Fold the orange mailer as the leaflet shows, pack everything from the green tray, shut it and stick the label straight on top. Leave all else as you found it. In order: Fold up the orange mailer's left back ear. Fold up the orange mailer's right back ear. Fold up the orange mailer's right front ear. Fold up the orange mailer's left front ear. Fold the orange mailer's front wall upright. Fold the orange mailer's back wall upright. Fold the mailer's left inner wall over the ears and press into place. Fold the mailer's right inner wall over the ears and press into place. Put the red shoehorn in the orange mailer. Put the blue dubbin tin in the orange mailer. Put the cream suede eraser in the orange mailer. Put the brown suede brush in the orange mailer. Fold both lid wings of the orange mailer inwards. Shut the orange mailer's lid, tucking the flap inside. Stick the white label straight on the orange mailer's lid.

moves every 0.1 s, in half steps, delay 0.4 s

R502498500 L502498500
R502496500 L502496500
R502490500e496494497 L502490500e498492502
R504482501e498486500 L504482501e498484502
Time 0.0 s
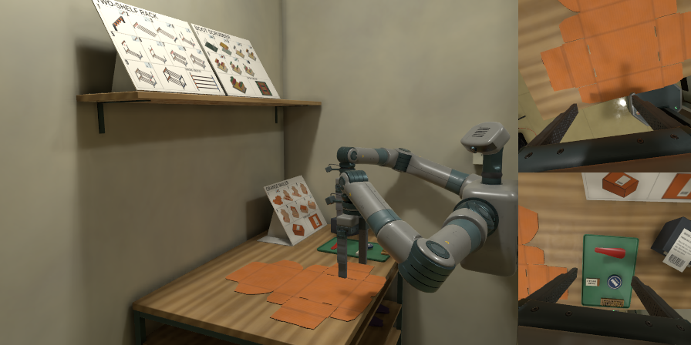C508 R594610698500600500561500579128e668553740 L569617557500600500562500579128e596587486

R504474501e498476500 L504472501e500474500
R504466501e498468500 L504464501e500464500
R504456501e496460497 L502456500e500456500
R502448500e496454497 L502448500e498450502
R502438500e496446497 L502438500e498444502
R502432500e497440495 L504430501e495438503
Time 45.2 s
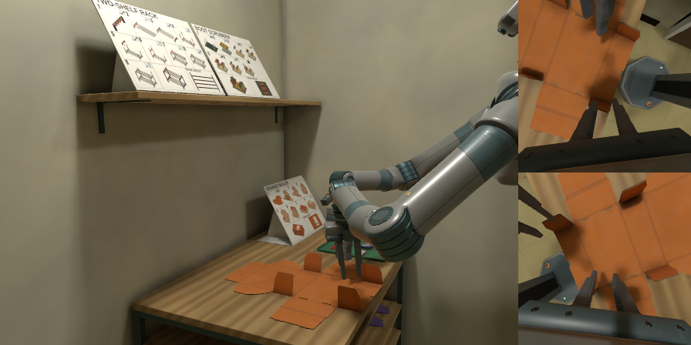C508 R570624603500599488450510586036e645560656 L568623557511599506599489493036e571562469

R461544495511456503500 L496502488497546513500
R469544496511460503500 L496502488498542510500
R479530499507474505500 L498500492499530507500
R491516500504486503500
R498504501 L502498499
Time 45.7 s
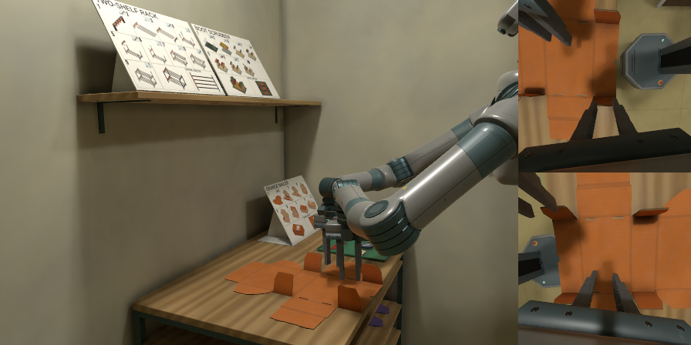C508 R561631601502600497422503563036e633555646 L567624554503600501591497458036e569558469

hold
hold
hold
R501524502501500502540 L503498501500500500540
R499548503501500502540 L503498501500500500540
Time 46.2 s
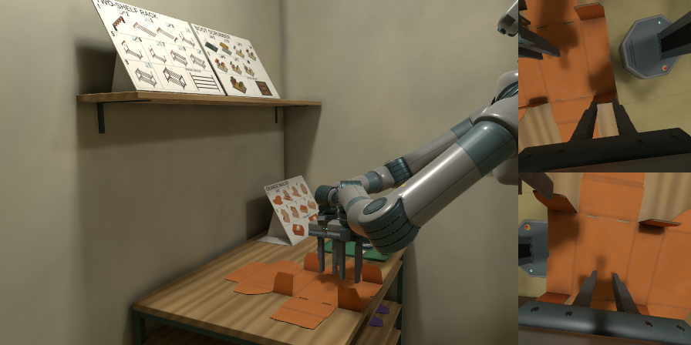C508 R558635601501600500415500553036e631554643 L566624553500600500585500447036e568557468

R501558502501498502540 L503498501500500500540
R501550502501498502540 L503502501500500500510
R503542501500500500540 L503526501
R501536502498500501512 L504552503498500501500
R503534501 L502572504
R504534503 L499576507
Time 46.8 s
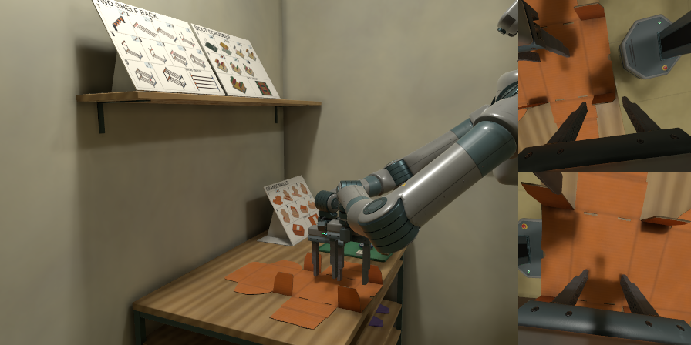C508 R557641601500600500415500553077e631557640 L566624553500600500585500447083e568557468

R504536503 L489556510
L479530515
L474502516500498500500
L476484515
L473468518
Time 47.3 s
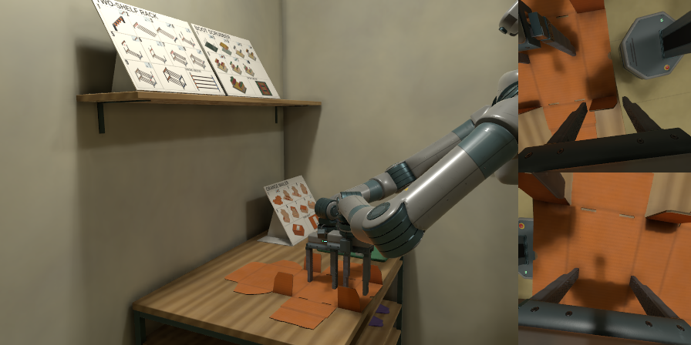C508 R557646601500600500415500553120e631559637 L566635554500600500584500446084e571562471

L466460522501500502500
L454458528
L446462535
L437470539
L445478537
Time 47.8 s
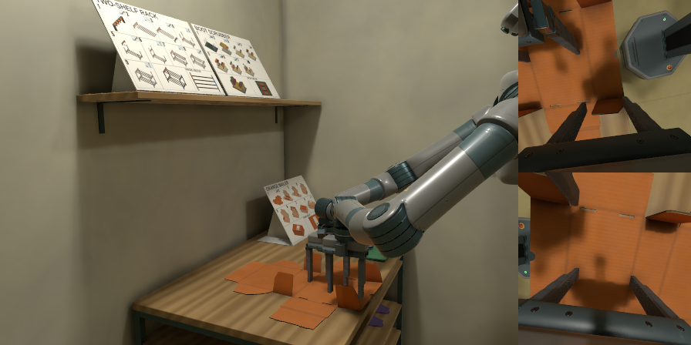C508 R557646601500600500415500553120e631559637 L563636556501600499585499447085e570561473

L490488521505500506500
L548496502511500508500
L588508488516500510500e524524442
L602520483519500510500
L587544489516500510500
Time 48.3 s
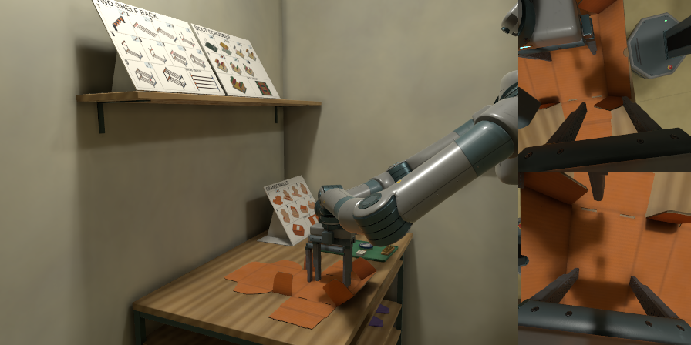C508 R557646601500600500415500553120e631559637 L553628562501600499585498447085e566557480

L563566496514500506500
L531576507
L505570513
L483538520
L468504525
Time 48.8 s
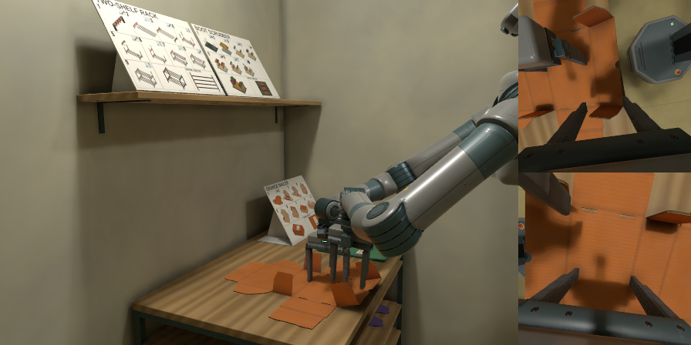C508 R557646601500600500415500553120e631559637 L568631561495600508585509447084e570562471

L460476527499500498500
L458466528497500495500
L448464534496500493500
L442472537496498493500
L444490536495498494500
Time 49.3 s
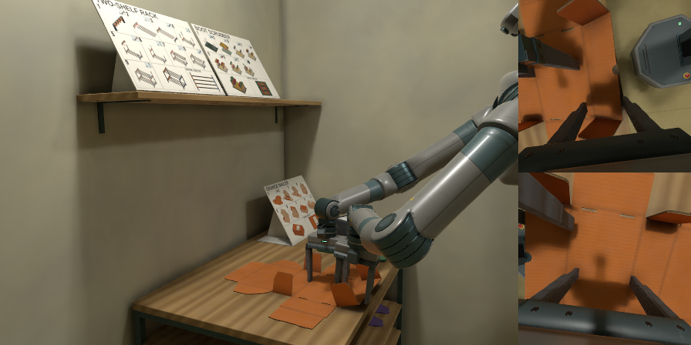C508 R557646601500600500415500553120e631559637 L569642563494599512585512448084e574566471

L450508530495500494500
L463530524495500494500
L472546516497500495500
L483550511497500495500
L488548506497500495500
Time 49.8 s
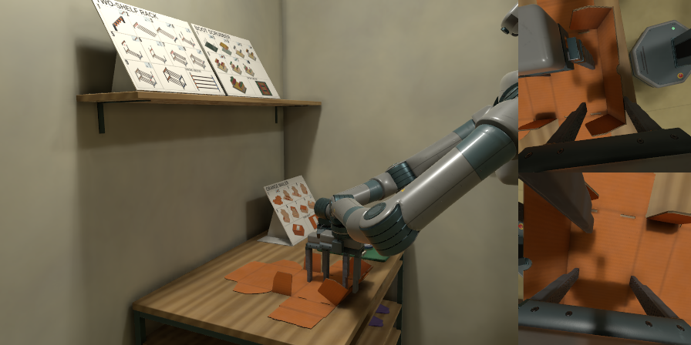C508 R557646601500600500415500553120e631559637 L560636569501600508585503447085e569562482

L492536506495500496500
L496528505495500494500
L496524502495500494500
L496520502496500493500
hold
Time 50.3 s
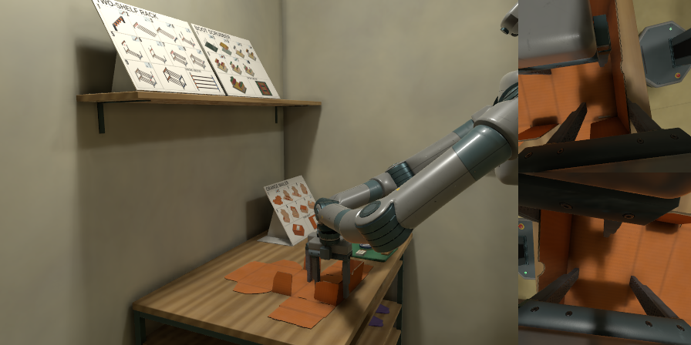C508 R557646601500600500415500553120e631559637 L555644572506600505585498447085e570564488

L498518501
hold
hold
R503500505501498502464 L498518501498500496487
R496470518 L498518501497500495500
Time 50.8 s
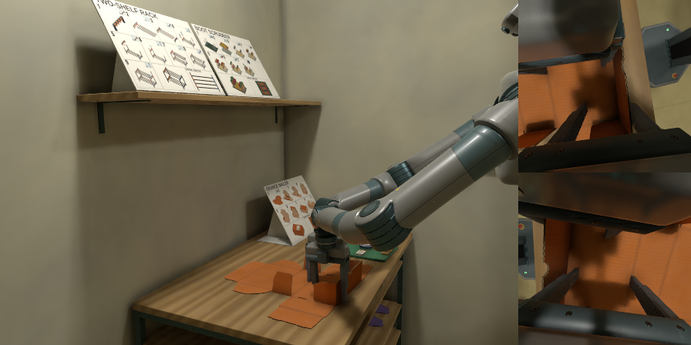C508 R557646601500600500415500553120e631559636 L555646572508600503584495447083e570564490

R477462552500500500500 L503518496494500492500
R456462586 L504518495494500488500
R446478609500502500500 L508518494494500488500
R442492611
R448498595501502502500
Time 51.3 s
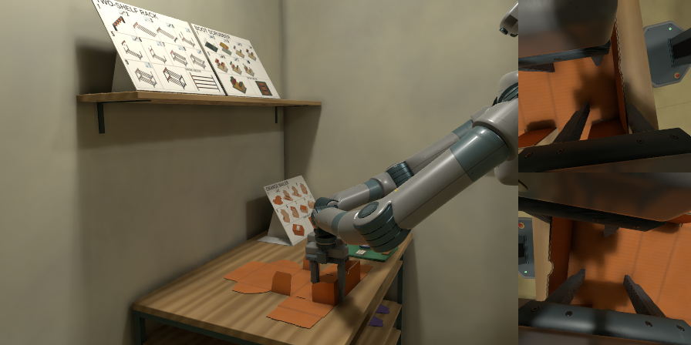C508 R555644604500600500415500553084e631558639 L554646573507600503584496447071e570564490

R463502576
R486502559
R508504550
R522504547e516498535
R527504540
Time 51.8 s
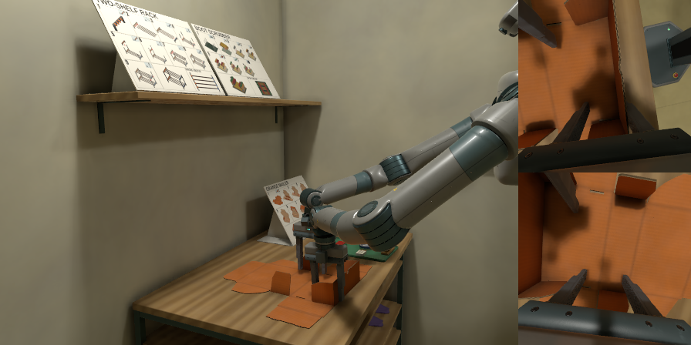C508 R545642624500600500416500554084e626551638 L554646573508600503584495447072e570564490

R523502527
R518502509
R516500496
R518498491
R519492488
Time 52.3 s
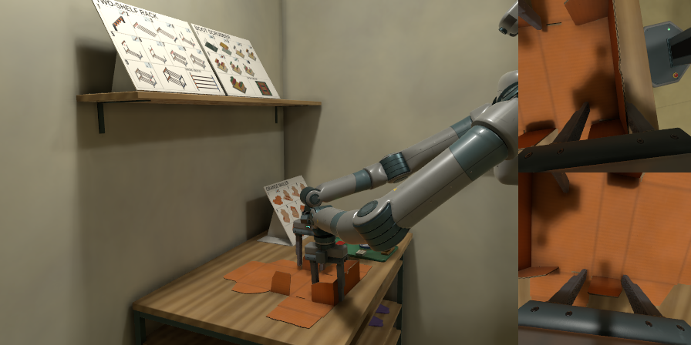C508 R548642633499600500416499554084e629550644 L554646573508600503584495447072e570563490

R519484488 L507518496
R519476488 L508518498493498490500
R520470487
R526466484
R530464480
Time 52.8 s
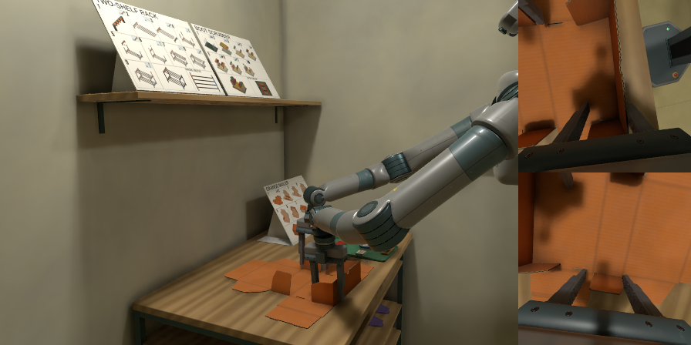C508 R550641633498600501416498554086e632551648 L554646573508600503584495446073e570563490

R541464474
R549466468 L506520499494498489507
R556472464
R554476465
R551482467 L508520498495498491500
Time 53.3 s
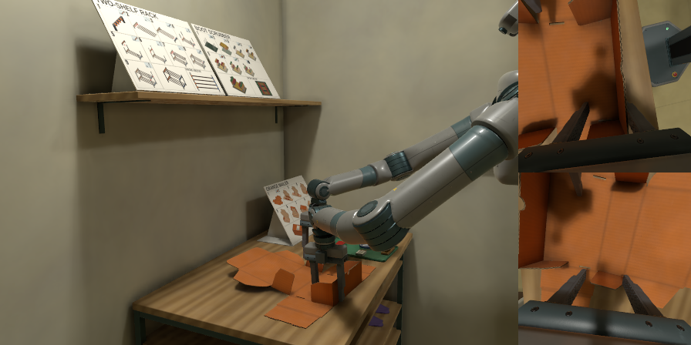C508 R554633630497600501416497554086e635550654 L554646572508600503584494446073e570563490

R551492467
R548500471
R544504473
R534506478
R522506486
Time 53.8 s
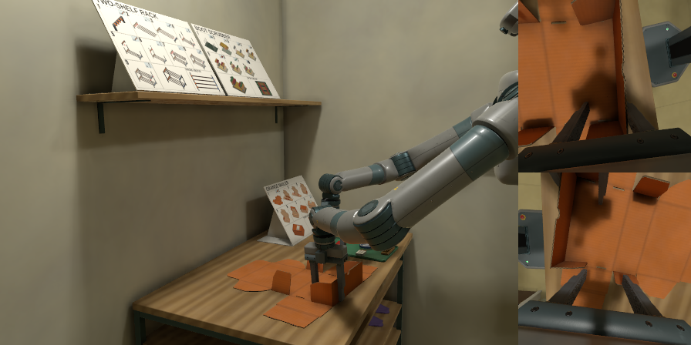C508 R565628623499600501416498554084e641551660 L554646573509600503584494446073e570563491

R512510494
R507516496e499502498
hold
hold
R505514497
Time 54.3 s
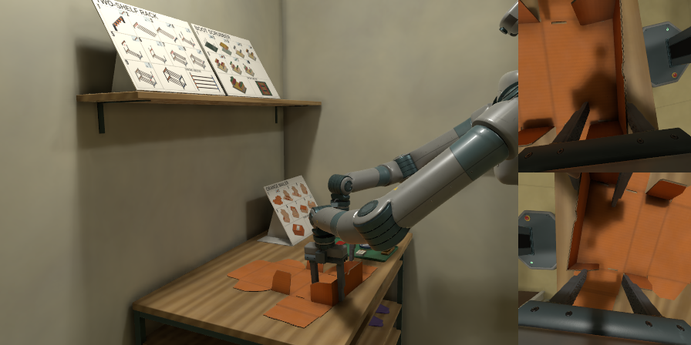C508 R571629619499600500416499554083e645553662 L554646573509600503584494446073e570563491

hold
hold
R494482514
R477456534502502499500
R451452566503504501500
R428466591500506500500
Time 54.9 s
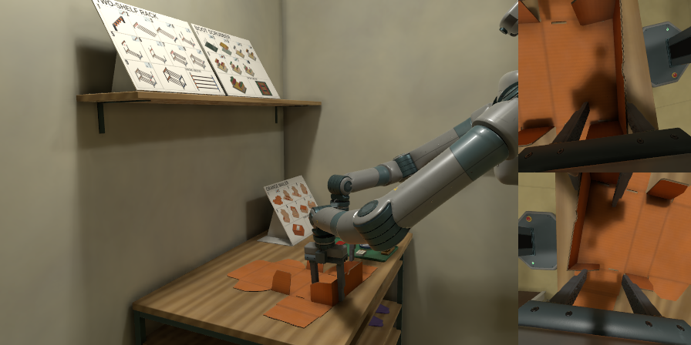C508 R571629619499600500416500554083e644553662 L554646573509600503584494446073e570563491

R416488608500508500500
R416502611500508500500
R427532594501506502500
R444560565501504502500
R457558526
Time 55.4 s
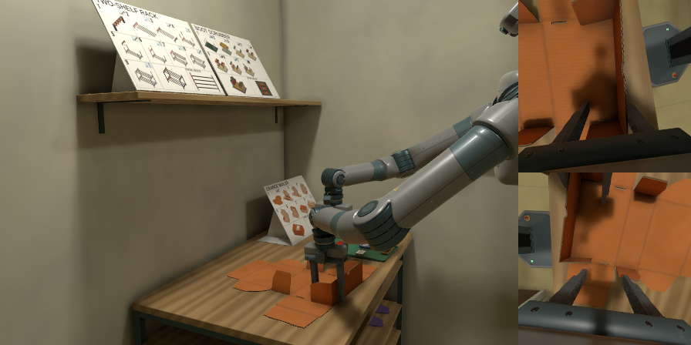C508 R563623630500600500417500556084e640547662 L554646573509600503584494446073e570563491

R464538492
R465518466
R465512453
R463518450
R464528451
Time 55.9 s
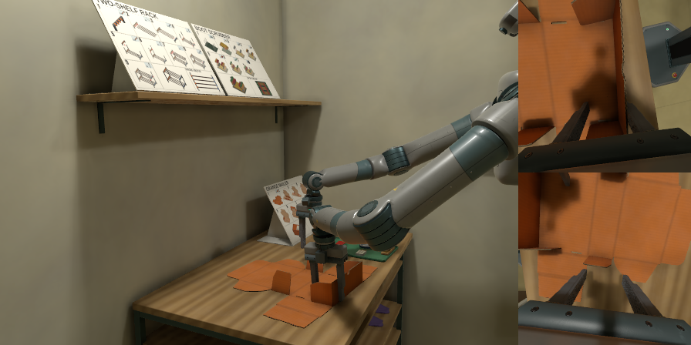C508 R550630644501600499419501559084e633545655 L554646573509600503584494446073e570563490

R469538457
R475546465
R483546475
R490542485
R494536492
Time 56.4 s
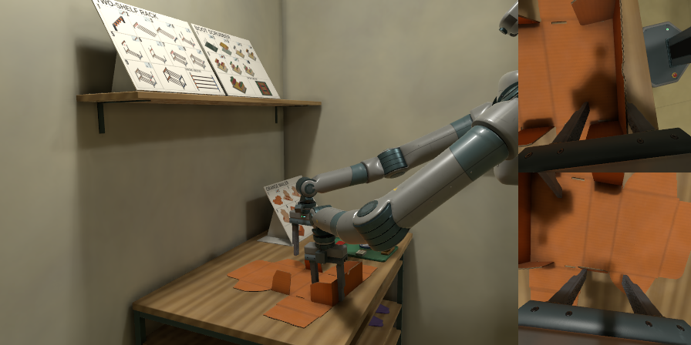C508 R543634636500600500419500559084e625546643 L554646573509600503584494446073e570563491

R498530496
R499522498
R502514499
hold
hold
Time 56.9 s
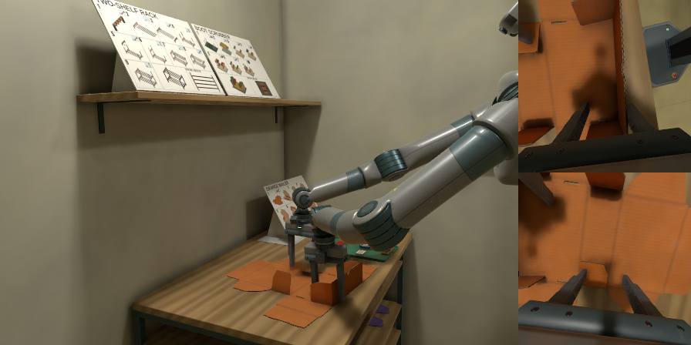C508 R539643631500600500419500559084e619546628 L554646573509600503584494446073e570563491

hold
hold
R502500499
R504488498
R518484491
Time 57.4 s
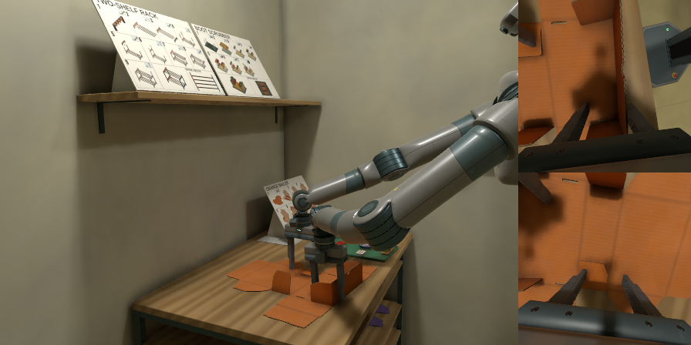C508 R539645630500600499419501559084e616544621 L554646573509600503584494446073e570563491

R535482484501502502500e549526594
R547486482
R538490487
hold
hold
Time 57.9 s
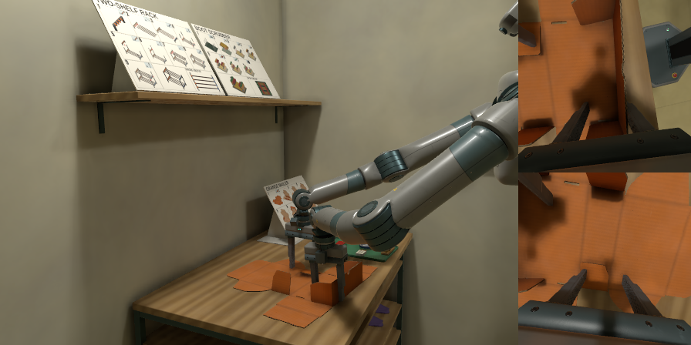C508 R540643629500600500419499559084e621548632 L554646573509600503584494446073e570563491

hold
R502500499
hold
hold
hold
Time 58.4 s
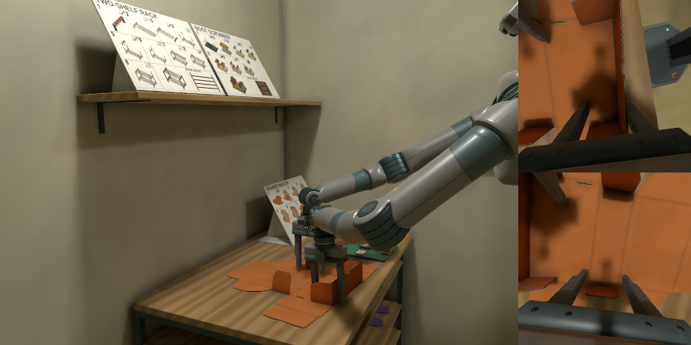C508 R545642627499600500420499560084e626550640 L554646573509600503584494446073e570563491

hold
hold
R499502503
hold
hold
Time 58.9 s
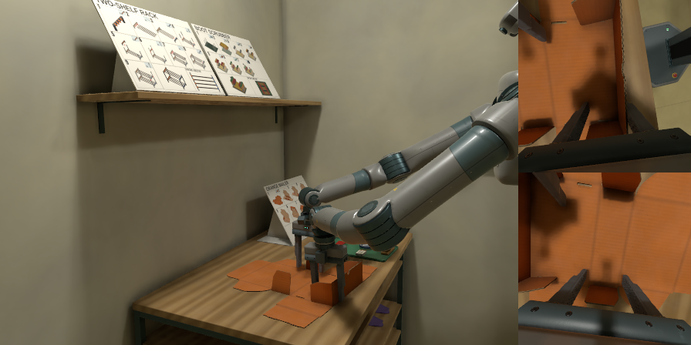C508 R545642627499600500420499560084e626550640 L554646573509600503584494446073e570563491

hold
R511502517
R521504532
R531504543
R532504540499498498500
R524502526
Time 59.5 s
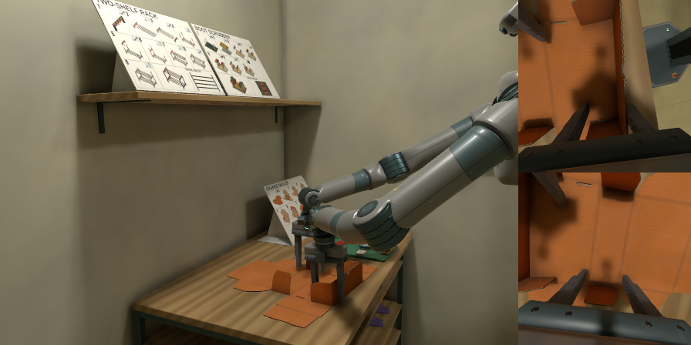C508 R545642627499600500420499560084e626550639 L554646573509600503584494446073e570563491

R518500509
R514498497500500500500
R516496492
R513490491
R512484494
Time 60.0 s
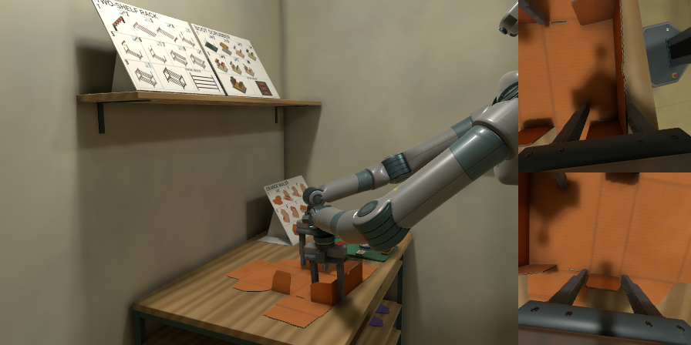C508 R550643634500600500419500559084e631551647 L554646573509600503584494446073e570563491

R515476490
R518470486
R522462482
R527460479
R535458473
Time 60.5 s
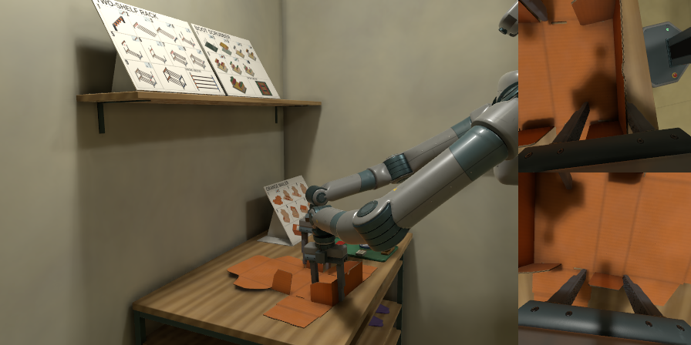C508 R552641633499600501419499559085e633552650 L554646573508600503584494446073e570563490

R542460467
R550468463
R555476458e522500525
R558488459
R556498460
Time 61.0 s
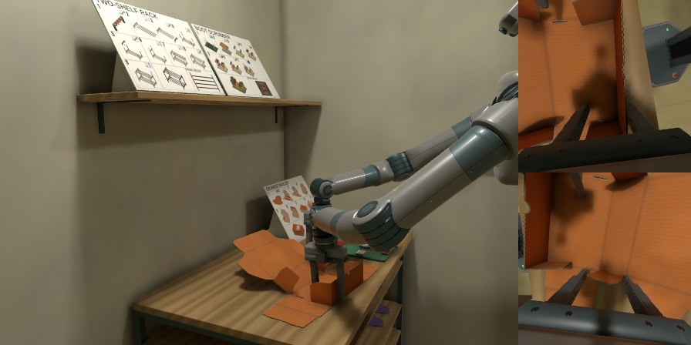C508 R558632629499600501419498559085e638551657 L554646573508600503584495446073e570563490

R552506462
R548512466
R538514474
R527514482
R515516490
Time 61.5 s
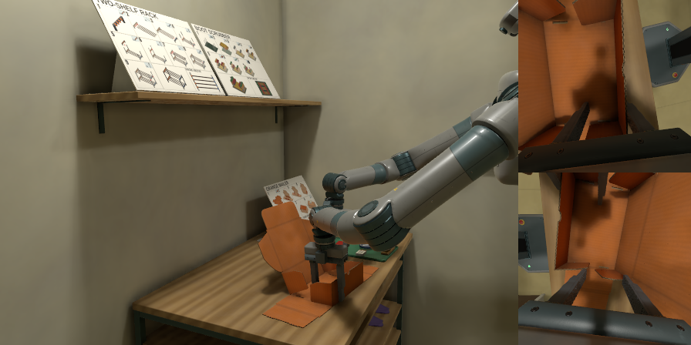C508 R568628622498600501419497559085e643551662 L554646573508600503584495446073e570563490

R509520495 L507520496493498490500
hold
hold
hold
R505520497497500495484 L507484496493498490511
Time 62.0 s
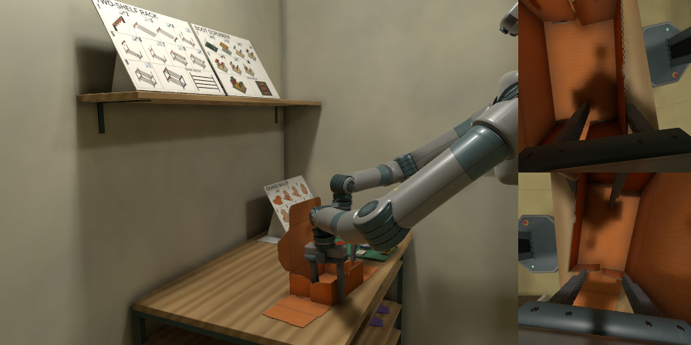C508 R572629618498600501419498559084e645553662 L554646573508600503584495446073e570563490

L509446495
L509400495
R504518500 L504372495497496495500
L494384488496490497500
L477412478497480499500
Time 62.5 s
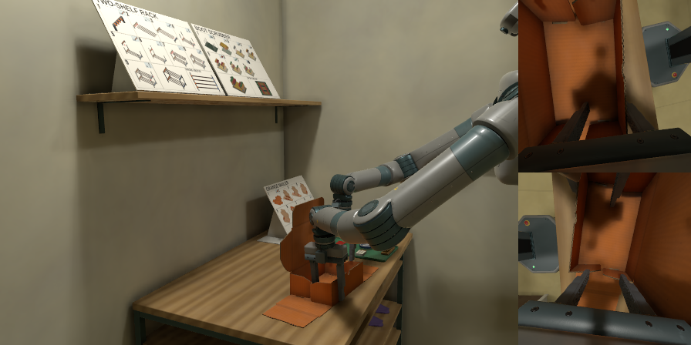C508 R572629618499600501419499559066e645553662 L555646572510600502584493446083e570563491

L461448468496468500500
L447474462496458502500
L439492457496452502500
L437498456497452504500
L436500454497452504500
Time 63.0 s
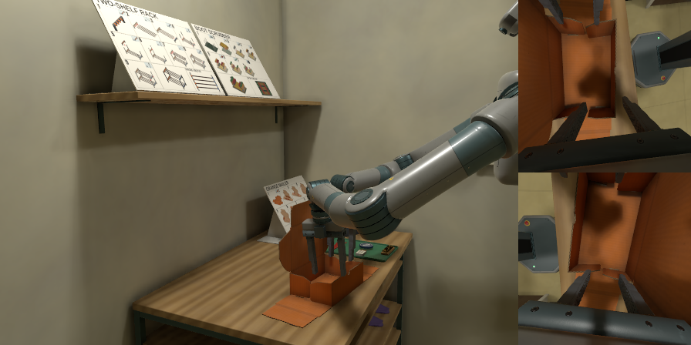C508 R572629618499600501419499559067e645553662 L552624570511599501589490455084e564555487

L437500456497452504500
L439500455496450502500e495488478
L439500455497450504500
L439500457496450505500
L439504455496452505500
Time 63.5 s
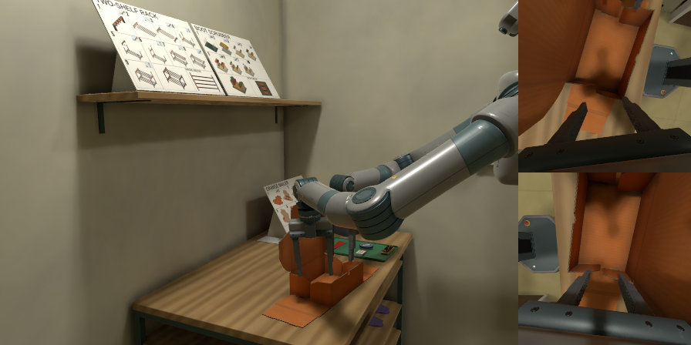C508 R572629618499600501419499559067e645553662 L539622561509600502599491488084e564554480

L440508454496452505500
L443514451497452504500
L446522447497452504500
L448530443497450504500
L449534441496450505500
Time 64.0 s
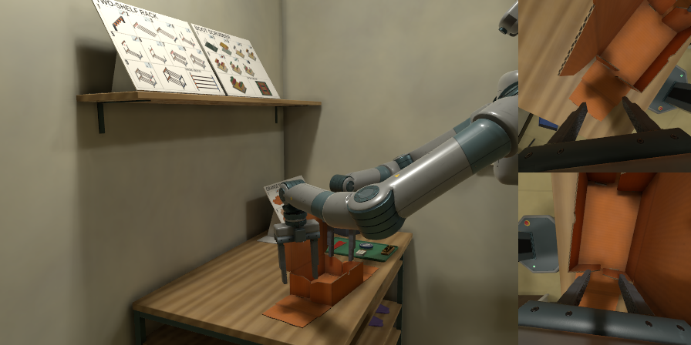C508 R572629618499600501420499559067e645553662 L527623552506600502598493520084e563552476

L453538439496450505500
L454538441496452505500
L456540442497452504500
L458536445497456504500
L463530454497462504500
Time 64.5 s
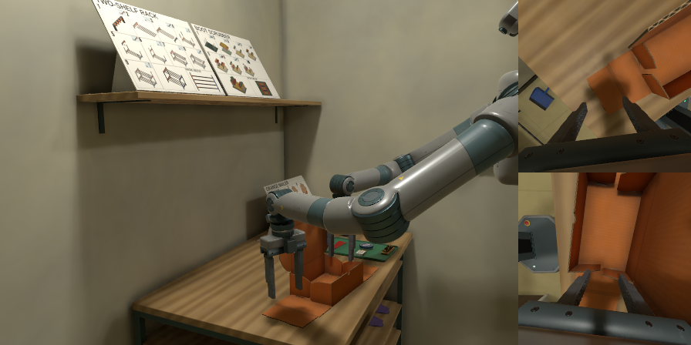C508 R572629618499600501420499559067e645553662 L515629539503600501583497556084e565553472

L477520469497476504500
hold
L497504495
hold
hold
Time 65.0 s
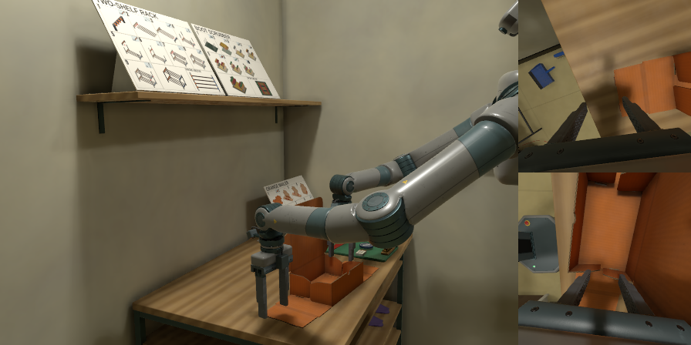C508 R572629618499600501420499559067e645553662 L507636529501600500563499578084e566555470

hold
L501498502
hold
L500498504
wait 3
L501532506495498503473
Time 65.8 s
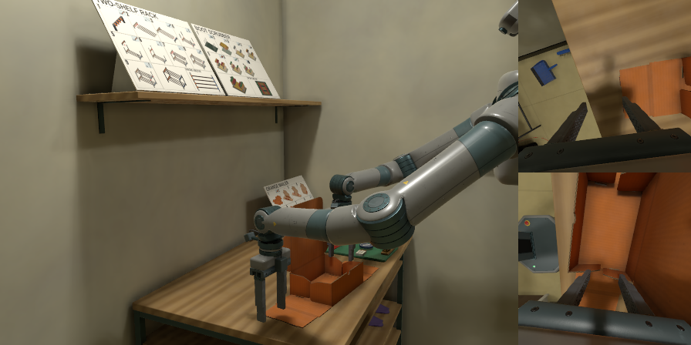C508 R572629618499600501420499559067e645553662 L506637528500600500561500579084e566555470

L501560511492498506500
L504566512
L502548508496500505500
L505524509
L508510512
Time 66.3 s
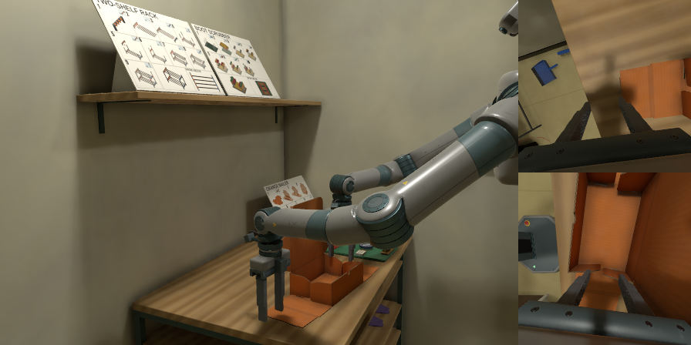C508 R572629618499600501420499559067e645553662 L506641529499600498561502579057e567557473

L511502512
L511500512
hold
hold
L506496508
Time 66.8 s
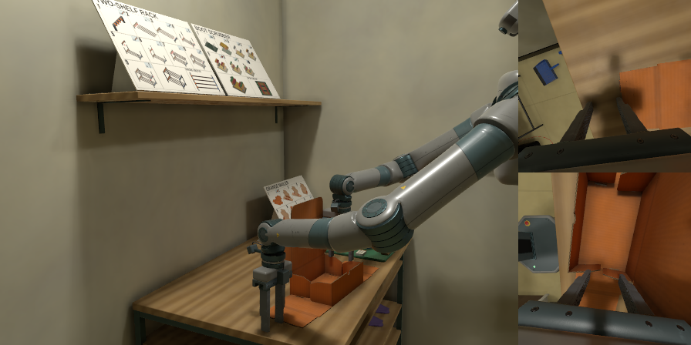C508 R572629618499600501420499559067e645553662 L507647530497600496561505579056e568559476

L506490508
L506482508509500500500
L506476508519500502500
L507474510525500501500e507494452
L507474510527500500500
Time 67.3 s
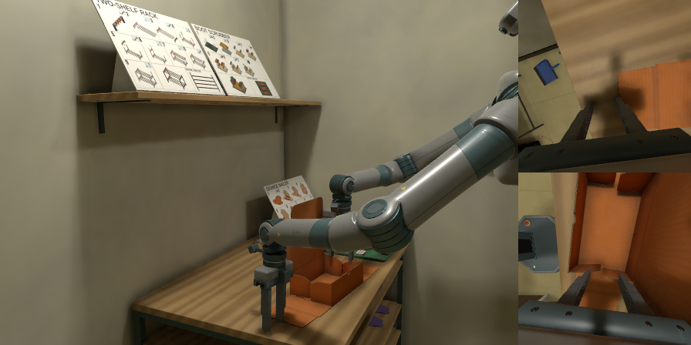C508 R572629618499600501420499559067e645553662 L507647531497600495561506579055e568559476

L506474511527500500500
L506476512529500499500
L509476513528500497500
L510476515529498494500
L510478515529498494500
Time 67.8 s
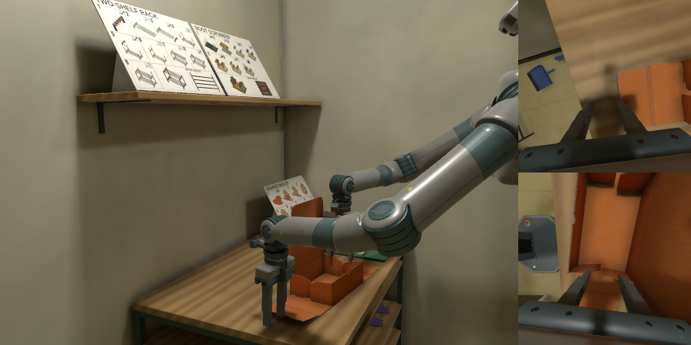C508 R572629618499600501420499559067e645553662 L508642531496599510560495580055e570558466

L515480519529498494500
L524490533535496493500
L536496549541494492500
L550474566544494489500
L560444577544496484500
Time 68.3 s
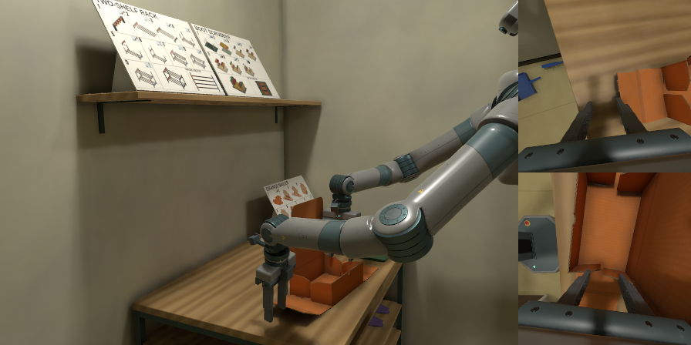C508 R572629618499600501420499559067e645553662 L509638533498596526559480578055e572559460

L565426586540496482500
L571428589537498476500
L579448601538500474500
L585468607535502473500
L581494604526502480500
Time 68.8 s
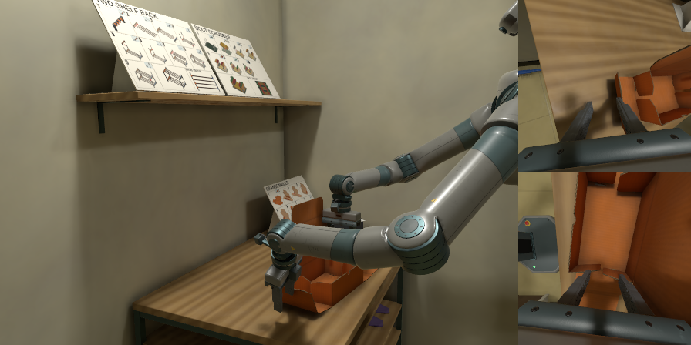C508 R572629618499600501420499559067e645553662 L518631545504584554553452570056e579563453

L574514595512500492500
L560522577492500506500
L548522558475500517500
L531526538466500526500
L519534524463500528500
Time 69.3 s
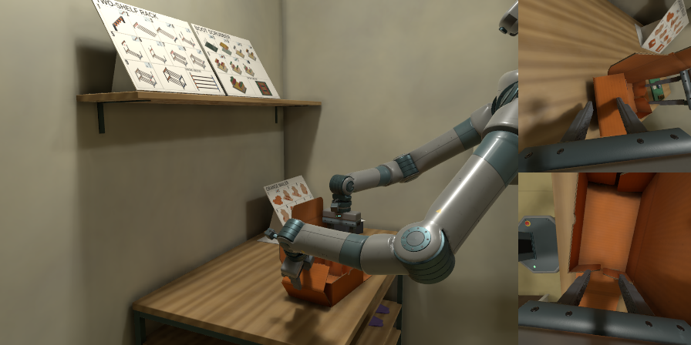C508 R572629618499600500419499559067e645553662 L534625565515569570544432558057e583571458

L508534512465502525500
L503528505470502520500
L500524500472502516500
L500522500473502514500
L498522496472502512500
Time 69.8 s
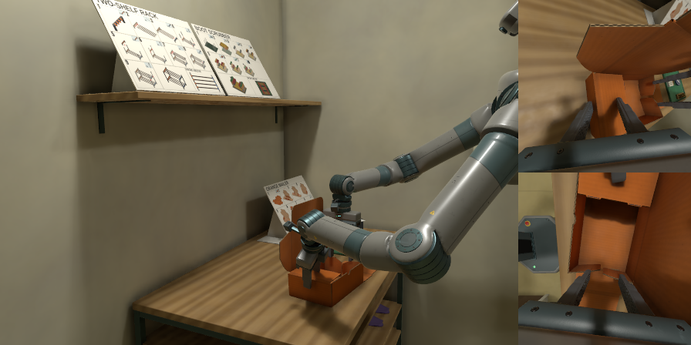C508 R572629618499600500419499559067e645553662 L540630573505582556552450569057e583572463

L496520497472502510500e478490541
L495520496472502510500
L495520494472502510500
L494520492472502510500
L494520492473502509500
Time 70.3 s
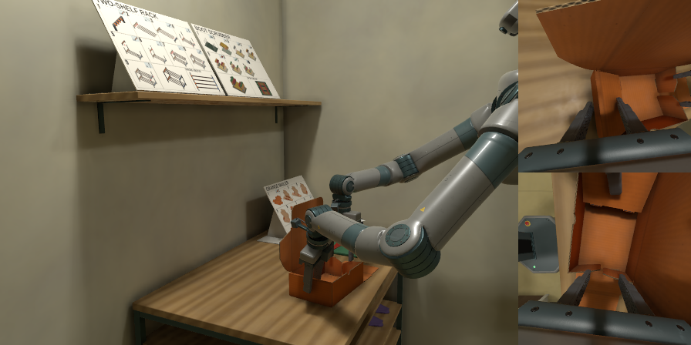C508 R572629618499600500419499559066e645553662 L540636573496593537558472576057e579571472

L493520490473500509500
L493522490472500508500
L495526494471502497500
L496530497475502486500
L500524500481500485500
